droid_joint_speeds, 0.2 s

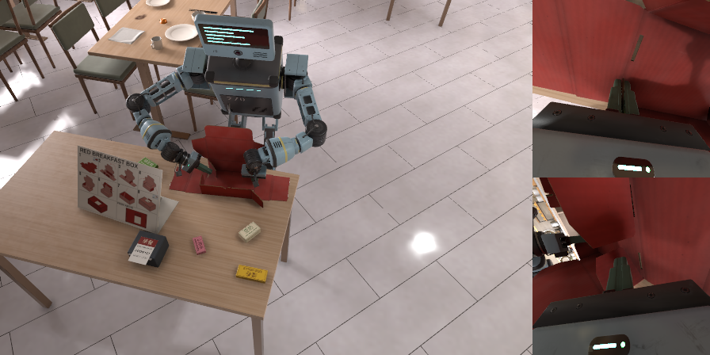R joints 94 56 -87 104 125 -42 -160, 470 -128 35, -1 83 -56, -1 -56 -83, 0. L joints 108 25 -91 88 91 -89 -115, 489 100 17, -23 -1 -97, 3 -100 0, 3. Torso joints 372. Base. Camera 1657 312 1410, -65 -9 -76, -13 99 0

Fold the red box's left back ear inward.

[0.02, -0.05, -0.12, 0.32, -0.33, 0.29, 0.40, 1.00, 0.00, 0.00, 0.00, 0.00, 0.00, 0.00, 0.00, 0.97, 0.000, 0.000, 0.000, 0.00]
